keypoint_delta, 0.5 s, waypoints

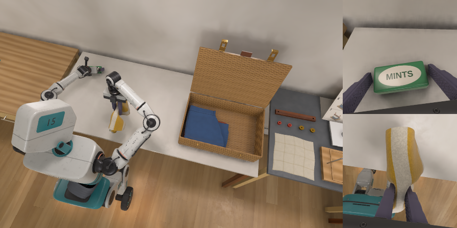R -291 1146 570, -7 96 -27, 97 0 -24, 20. L -587 1390 1081, 0 75 66, 100 0 0, 128. Base. Camera 1412, 3 90 44, 100 -3 0

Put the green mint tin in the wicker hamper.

R500500500504500499496500501 L499501500492500498512500503 B500500500
